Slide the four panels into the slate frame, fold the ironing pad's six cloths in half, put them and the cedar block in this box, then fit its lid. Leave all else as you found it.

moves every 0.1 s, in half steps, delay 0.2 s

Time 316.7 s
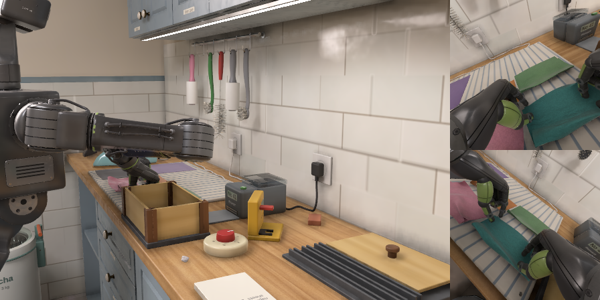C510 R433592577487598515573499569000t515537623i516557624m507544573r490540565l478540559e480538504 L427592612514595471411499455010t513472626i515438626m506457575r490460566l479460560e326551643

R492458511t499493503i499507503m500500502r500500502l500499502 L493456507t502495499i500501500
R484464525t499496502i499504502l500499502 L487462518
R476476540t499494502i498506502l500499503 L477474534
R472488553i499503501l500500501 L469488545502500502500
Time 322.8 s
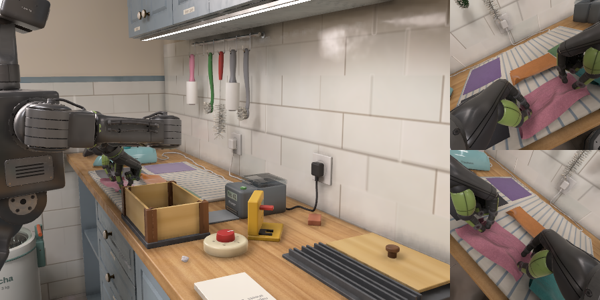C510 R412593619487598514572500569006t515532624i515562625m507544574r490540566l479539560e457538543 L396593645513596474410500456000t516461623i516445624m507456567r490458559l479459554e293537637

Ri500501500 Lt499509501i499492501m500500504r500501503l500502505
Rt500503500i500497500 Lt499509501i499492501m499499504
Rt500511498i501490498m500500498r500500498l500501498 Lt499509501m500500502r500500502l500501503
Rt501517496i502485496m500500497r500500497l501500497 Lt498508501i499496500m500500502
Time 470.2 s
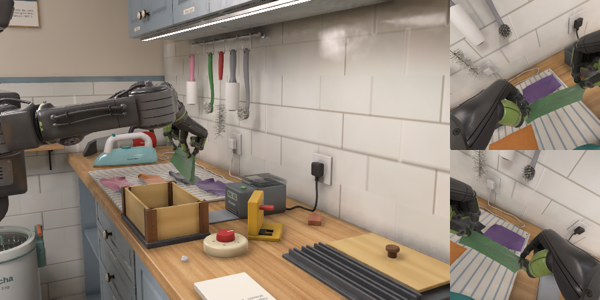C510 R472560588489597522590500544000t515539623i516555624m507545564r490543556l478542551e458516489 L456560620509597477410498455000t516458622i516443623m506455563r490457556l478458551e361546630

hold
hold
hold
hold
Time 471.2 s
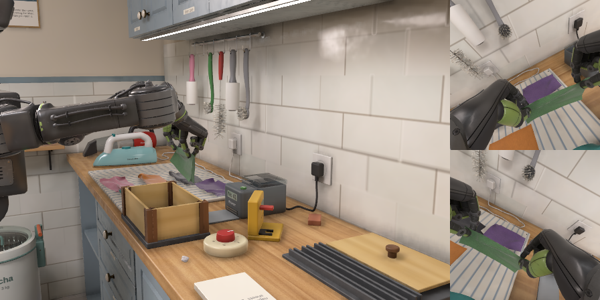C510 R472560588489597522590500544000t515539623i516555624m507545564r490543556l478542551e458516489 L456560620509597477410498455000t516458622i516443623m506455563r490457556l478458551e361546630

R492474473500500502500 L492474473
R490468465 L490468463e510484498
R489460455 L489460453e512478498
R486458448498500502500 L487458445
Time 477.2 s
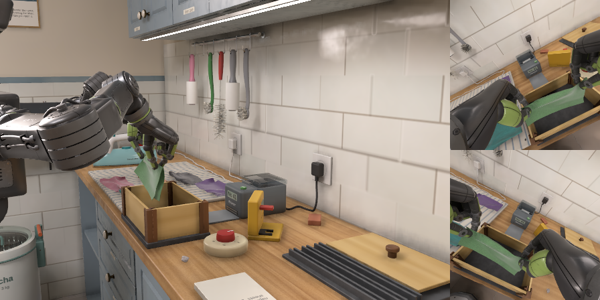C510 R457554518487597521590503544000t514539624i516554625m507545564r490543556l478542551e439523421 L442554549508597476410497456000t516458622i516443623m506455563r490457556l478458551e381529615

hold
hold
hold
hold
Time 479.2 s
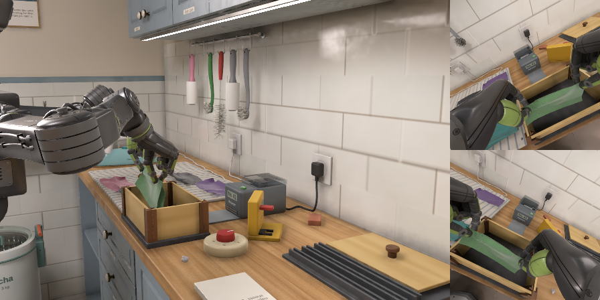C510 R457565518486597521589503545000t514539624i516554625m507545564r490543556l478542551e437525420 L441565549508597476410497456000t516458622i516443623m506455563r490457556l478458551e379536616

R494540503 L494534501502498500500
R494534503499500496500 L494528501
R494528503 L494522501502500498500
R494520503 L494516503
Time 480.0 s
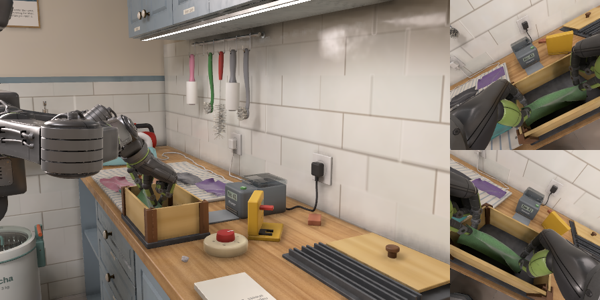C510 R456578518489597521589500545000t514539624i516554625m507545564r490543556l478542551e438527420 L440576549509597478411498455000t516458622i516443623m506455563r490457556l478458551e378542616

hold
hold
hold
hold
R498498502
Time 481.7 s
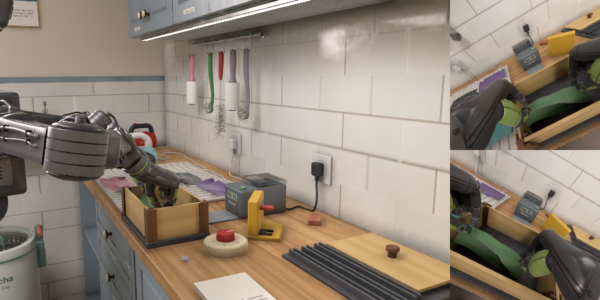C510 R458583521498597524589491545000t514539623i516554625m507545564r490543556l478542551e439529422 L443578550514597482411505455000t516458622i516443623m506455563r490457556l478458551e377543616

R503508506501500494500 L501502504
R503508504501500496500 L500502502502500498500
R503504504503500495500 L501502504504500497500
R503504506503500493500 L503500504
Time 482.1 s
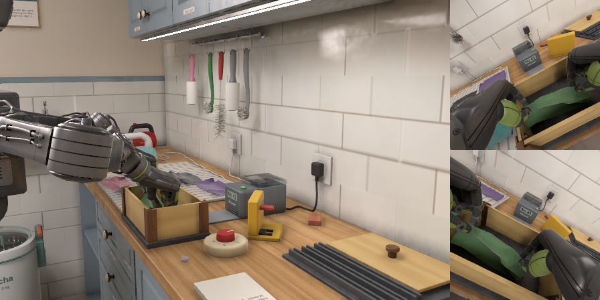C510 R460585522502597525589487544000t514539623i516554625m507545564r490543556l478542551e441530423 L443579551516597483410507456000t516458622i516443623m506455563r490457556l478458551e377544616

R505504505501500494500 L503500504502500498500
R505504505501500496500 L503500504501498496500
R505504505501500496500 L503500504
R505504505501500494500 L502500502502500498500
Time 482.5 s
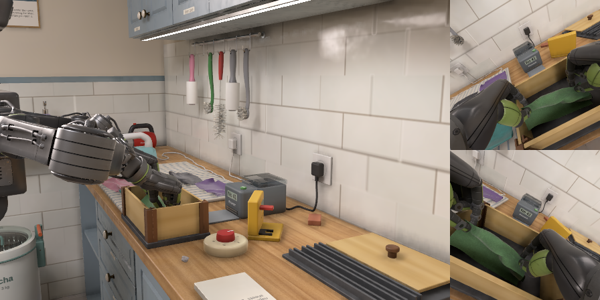C510 R461586523506596527588482544000t514539623i516554625m507545564r490543556l478542551e441531424 L445580552518597485411510456000t516458622i516443624m506455563r490457556l478458551e377544616

R505502505501500494500 L503500504
R505504505501502494500 L503498504502500498500
R505504505503502495500 L503498504502500498500
R505502505503500495500 L503500504502500498500
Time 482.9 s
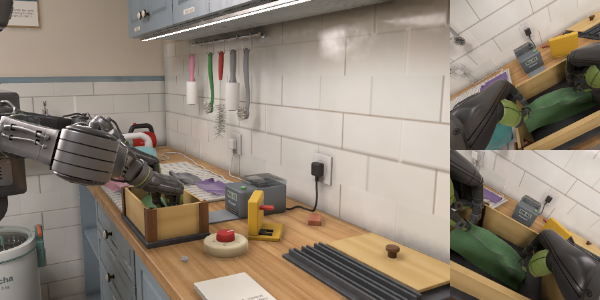C510 R463588524510596527588479543000t514539623i516554625m507545564r490543556l478542551e442531425 L446580552519597486411511456000t516458622i516443624m506455563r490457556l478458551e377544616

R505502505501500494500 L503500504502500498500
R505504505501500494500 L502500502502500498500
R505502505501500496500 L502498502502500498500
R505500503501500496500 L500498502
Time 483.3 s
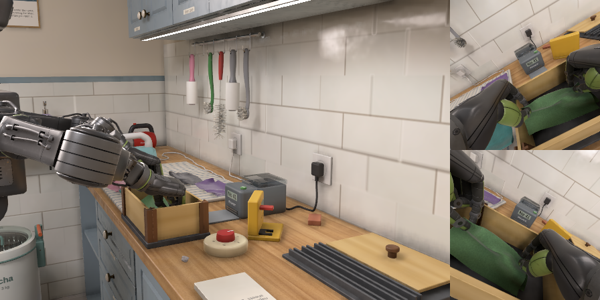C510 R465589525513595529587475543000t514539623i516554625m507545564r490543556l478542551e443532426 L447581553521597487411513456000t516458622i516443624m506455563r490457556l478458551e377544616

R500500502 L498498502502500500500
R498500502
hold
hold
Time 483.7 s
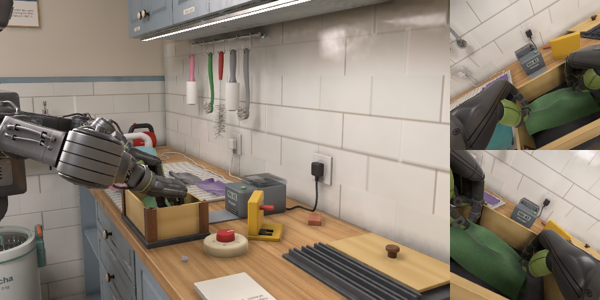C510 R466589526515594529586473543000t514539623i516554625m507545564r490543556l478542551e443533427 L448581553521597488411514456000t516458622i516443624m506455563r490457556l478458551e377544616

Lt501490496
Rt501503499i500498499m499499502r500499502l500499501 Lt500494498i501507498m500500501r500500501l500500501
Rt501496500i499505500m499498504r500500504l500500503 Lt500504500i500499500m500500504r500501504l501501503
Rt501490501i499511501m500499508r500499504l501498507 Lt499513502i499492502m500500507r500501506l501502507
Rt501488501i499512501m500500505r500498507l501499504 Lt500514502i499491502m500501509r500502508l500501504
Rt500492501m500500502 Lt500511501i499493501
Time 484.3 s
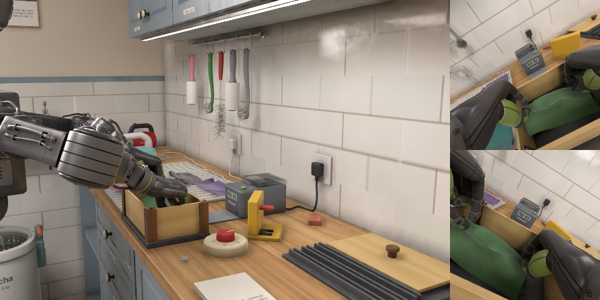C510 R466589526515594529586473543005t515533624i516561625m507543570r490542561l479540556e443533427 L448581553521597488411514456004t515466623i516438625m506456569r490458561l479460556e377544616

Rm500500502r500498503l500500502 Lt500505501r500501503l500500502
Rt500499500r500500502 Lt500501500m500500502l500500502
Rm500500502 Lr500500501
Rm500500502 Ll500500501
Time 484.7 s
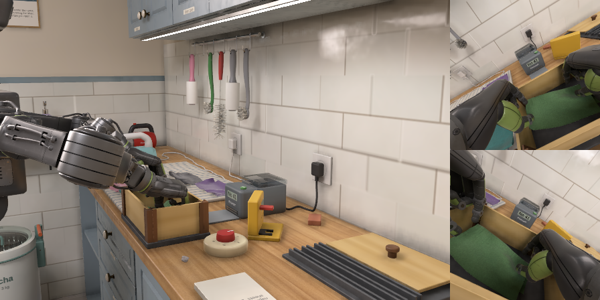C510 R466589526515594529586473543013t515527624i515567625m507543573r490540566l478540559e443533427 L448581553521597488411514456013t515473624i515433625m506457574r490460566l478460558e377544616

Rl500499501
hold
Ll501501501
Li500501500
R496492501 L498494500e502490502
R496484501498500502500 L498488502498500500500
R498474498499500506500 L496480503
R498466500499498508500 L497472505496500501500
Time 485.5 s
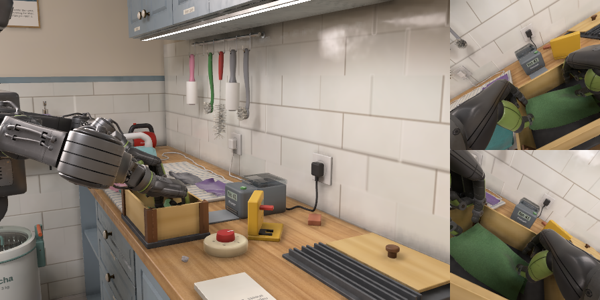C510 R466589526515595529587474543013t515527624i515567625m507543574r490540566l478539560e443533426 L448580553521597488411514456012t515473624i515434625m506457574r490460566l479461560e378543616

R498458500497498509500e497478494 L499466504496500503500
R498450502498500511500 L499462506494500503500
R498446502498500512500 L499460508494500503500
R496448503496500513500 L498462511495500505500
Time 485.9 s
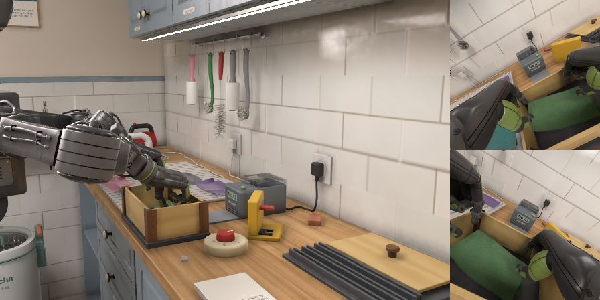C510 R466579526507596528588480543013t515527624i515567625m507543574r490540566l478539560e442528425 L448573554520597485411511456012t515473624i515434625m506457574r490460566l479461560e377539617

R497446505496500513500 L498460511495500505500
R497446505496498513500 L498462511495500505500
R497452505496498511500 L499466508497500505500
R496458503497500509500 L499470506497500505500
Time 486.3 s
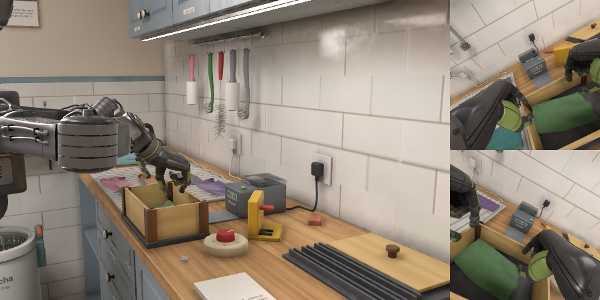C510 R465570526499597526589489544013t515527624i515567625m507543574r490540566l478539560e443525426 L448566556516597481411506456012t515473624i515434625m506457574r490460566l479461560e377536619

R496468503499500506500 L499476504
R496478503499500504500 L499482504498500502500
R496488501
hold
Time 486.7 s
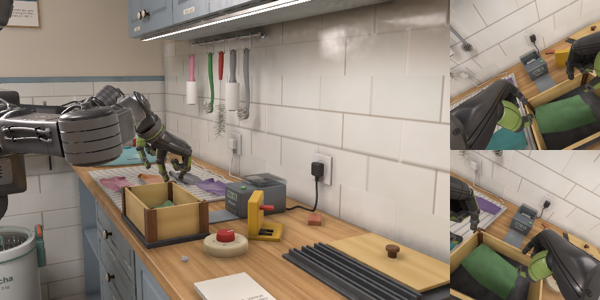C510 R465562527493597524589495544013t515527624i515567625m507543574r490540566l478539560e444523427 L448561557513597479411503455012t515473624i515434625m506457574r490460566l479461560e377533619

R498496500500500500500 L496498501
hold
hold
R493498507 L495498507498500500500
R488498516498500502500 L490498514
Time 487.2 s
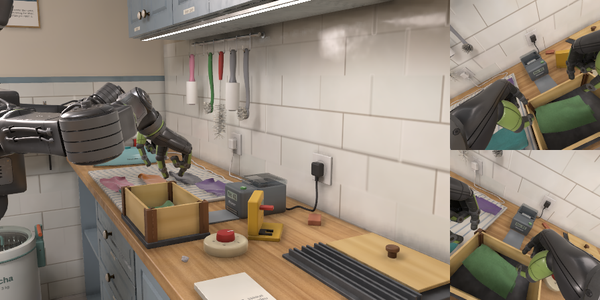C510 R465561527492597524589496545013t515527624i515567625m507543574r490540566l478539560e444523427 L448560557513597479410502455012t515473624i515434625m506457574r490460566l479461560e377533619

R482500527497500505500e519486529 L486500525496500501500
R477500536497500505500 L481502533494500503500t500501500i500499500e474504526
R471498547495500505500 L474502543493500505500
R466498556495500505500 L470500551493500505500
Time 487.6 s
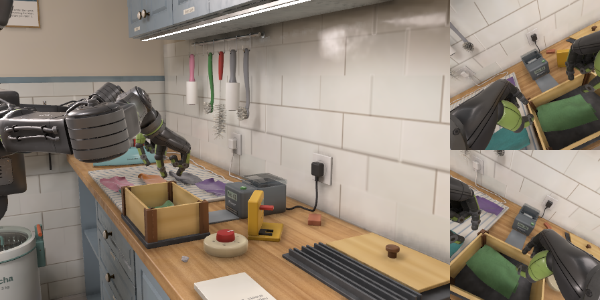C510 R463562531490597522590499545013t515527624i515567625m507543574r490540566l478539560e448521433 L446561561512597477410500455012t515473624i515434625m506457574r490460566l479461560e373534623

R465500558495500507500 L470504553493500505500
R465502558495500507500t500499500 L470504553493500505500
R465500558495500507500 L470504551493500505500
R465500558495500507500i500501500 L470502551493500505500
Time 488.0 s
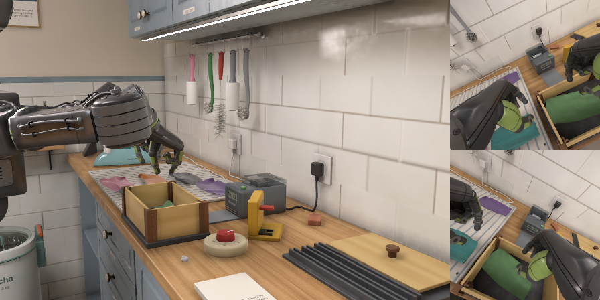C510 R456562543485597519589505545013t515527624i515567625m507543574r490540566l478539560e455518449 L441562572508595471411494455014t515473624i515433625m506457574r490460566l479461560e363536631

R462504557495500507500 L467506550491500506500
R460508553495500507500e510484575 L463508548491500507500t500501500
R457512549493500507500e507486572 L459514545491500507500
R454514544493500505500t500499500 L454518542491500506500i500499500
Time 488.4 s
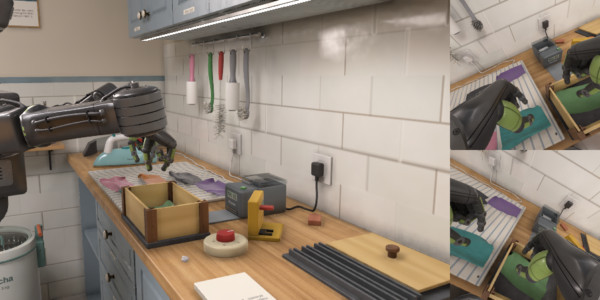C510 R448563555480597515589512544014t515526624i515568625m507543574r490540566l478539560e459515465 L434563583504594465411488456014t515474624i515433625m506457574r490460566l479461560e352539637

R450518542491500506500 L450520540491498507500
R450520542491498507500 L452520540491498507500
R452520542493498507500 L452520540491500507500e434504517
R454522540493500507500 L453522538491500507500
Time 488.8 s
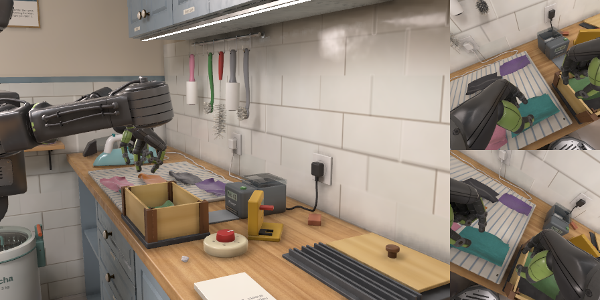C510 R438567565475596508588519543015t515526624i515568625m507543574r490540566l478539560e459514481 L424567592500591459412480456015t515474624i515432625m506457574r490460566l479461560e338542641

R462530530493500507500 L462530530493498507500
R473538522495500507500 L473540521495500505500
R485544510 L483544511497500505500
R494544501498500502500 L494544501497500505500
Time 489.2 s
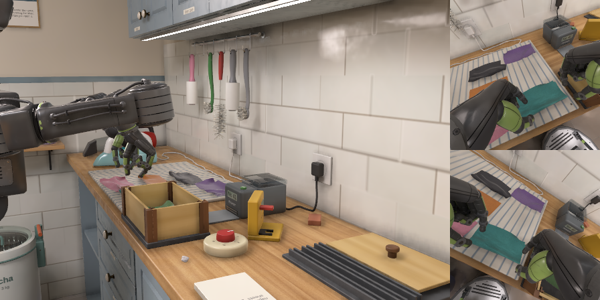C510 R428575574469595502587527542015t515526624i515568625m507543574r490540566l478539560e458517493 L414575600495588453414473458015t515474624i515432625m506457574r490460566l479461560e326543643

R499536496 L500536498
R500524498500500502500 L500524498500500502500
R500512498 L498512498
hold
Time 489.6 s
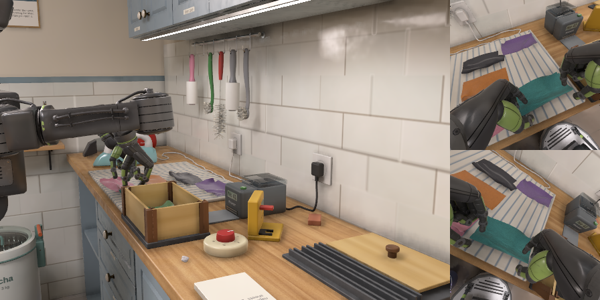C510 R428583574467595501586529542015t515526624i515568625m507543574r490540566l478539560e458522495 L414583601493587452414470458015t515474624i515432625m506457574r490460566l479461560e325546642

hold
hold
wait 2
L501496496
R501498496 L503496495
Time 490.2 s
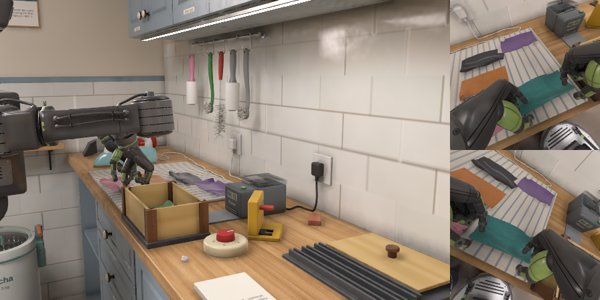C510 R428583574467594502586529542015t515526624i515568625m507543574r490540566l478539560e458522495 L414583601493587452414470458015t515474624i515432625m506457574r490460566l479461560e325547642

hold
hold
hold
R500502498 L499502496
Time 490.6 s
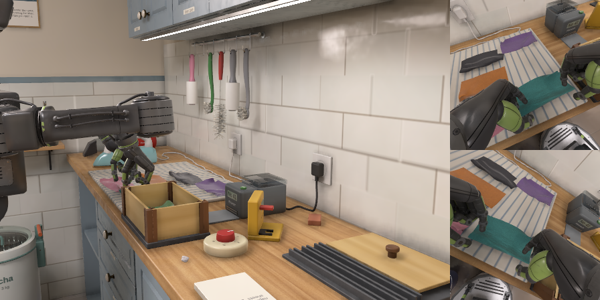C510 R428583574467594502586529542015t515526624i515568625m507543574r490540566l478539560e458522494 L414583601493587452414470458015t515474624i515432625m506457574r490460566l479461560e325547642

R499504496 L497506496
R497510496 L497510496
R497514496 L497512496
R497518496 L497518496
R499518496500498500500 L497522496
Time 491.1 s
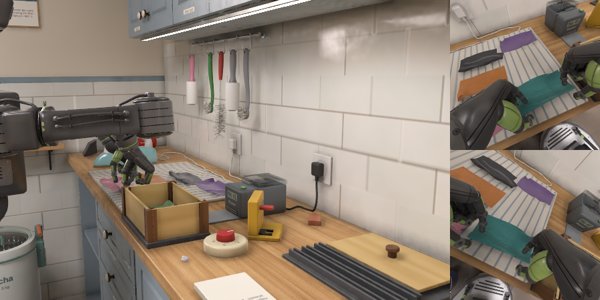C510 R428585574467594502586529542015t515526624i515568625m507543574r490540566l478539560e458524495 L414585600493587452414470458015t515474624i515432625m506457574r490460566l479461560e325548642

R497518496 L497520496
R498514498 L497514496
R498510498 L498510498
R499506496 L500506498
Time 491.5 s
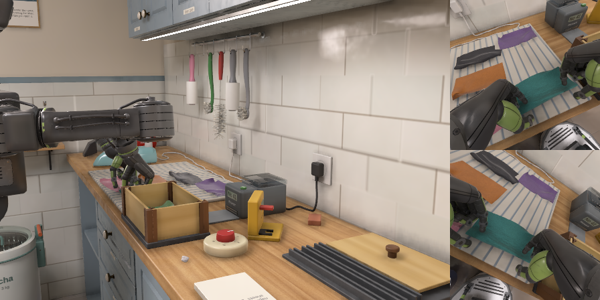C510 R428590574467594501585529543015t515526624i515568625m507543574r490540566l478539560e458526495 L413590600493587452414470458015t515474624i515432625m506457574r490460566l479461560e324550642

L500502498
hold
R500498498
hold
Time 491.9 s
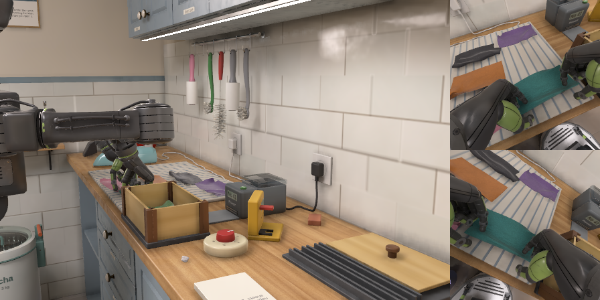C510 R428591574467594501586529543015t515526624i515568625m507543574r490540566l478539560e458527495 L413591600493587452414470458015t515474624i515432625m506457574r490460566l479461560e324550641

hold
R500500498 L499498496
L499500496
R499502496 L500502498
L500502498
R500500498
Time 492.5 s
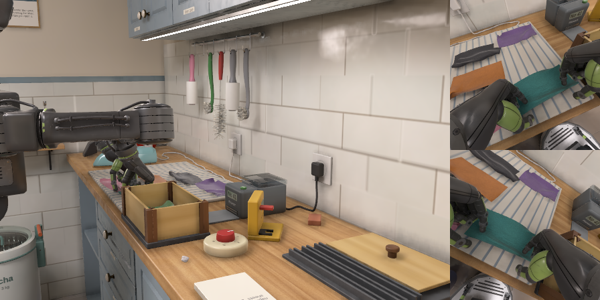C510 R428591574467594501586529543015t515526624i516568625m507543574r490540566l478539560e458527495 L413592600493587452414470458015t515474624i516432625m506457574r490460566l479461560e324550641

R500500498i499501500 L500502498i499499500
hold
L497500496
hold
Li499498500
L500500498
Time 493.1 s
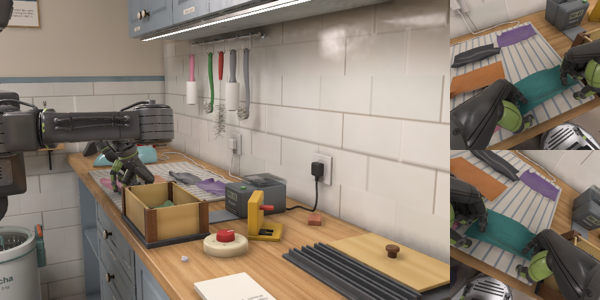C510 R428592574467594501586529543015t515526624i515567625m507543574r490540566l478539560e458527495 L414592600493587452414470458015t515474624i515433625m506457574r490460566l479461560e324550641

R502500498i499502500 L502502500
R506500501 L504500501i500498501
R511500502 L509500505
R513500504 L515500506i499496501
R515500506i500504501 L517500507i499495501
